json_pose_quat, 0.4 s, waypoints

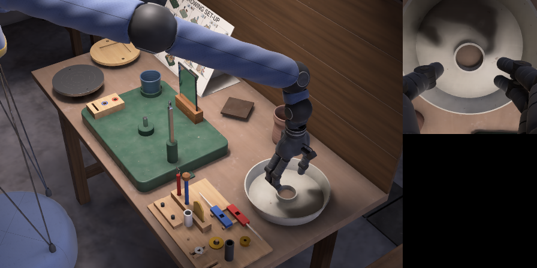R 743 -874 851, 0 1 -100, -100 -1 0, 79, tips 0 -52 176, 15 50 178, -15 50 178. Base. Camera -169 -1779 2106, 41 63 -65, 84 -55 0
{"arm": {"position": [0.743, -0.874, 0.851], "rotation": [0.001, -0.711, 0.703, 0.003], "gripper": 0.079, "thumb": [0.000, -0.052, 0.176], "index": [0.015, 0.050, 0.178], "middle": [-0.015, 0.050, 0.178]}, "base": [0.000, 0.000, 0.000]}

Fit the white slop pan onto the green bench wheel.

{"arm": {"position": [0.745, -0.874, 0.787], "rotation": [0.001, -0.708, 0.706, 0.000], "gripper": 0.080, "middle": [-0.015, 0.051, 0.178]}}
